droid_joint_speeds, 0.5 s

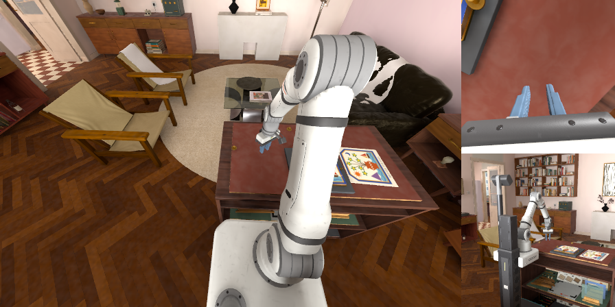R joints -1 28 116 -1 36 144, 527 4 912, 0 -1 -100, -60 80 0, 27. Torso joints 505. Base. Head 3 52. Camera -1 154 1530, 62 3 -78, 5 -100 0

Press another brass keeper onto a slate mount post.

[-0.40, 0.26, -0.38, 0.01, 0.12, 0.14, 0.76, 0.000, 0.000, 0.000, 0.000, 0.00, 0.00]
